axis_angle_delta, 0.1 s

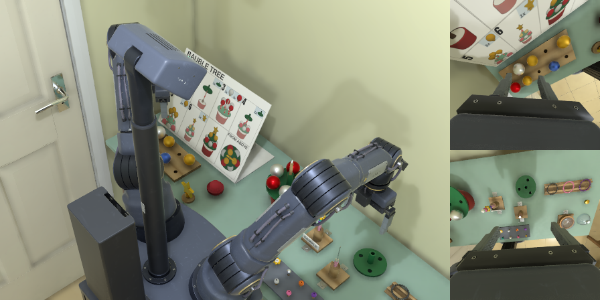R 444 -277 280, 0 0 -100, -2 -100 0, 110. L 369 518 164, 0 -1 -100, -61 -80 0, 55. Base. Camera -499 -785 1497, 47 54 -70, 76 -65 2

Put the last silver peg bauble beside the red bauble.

left position: -0.7 2.6 -3.9; rotation: 0.32 0.13 -0.94 0.7
base: 0.0 0.0 0.0
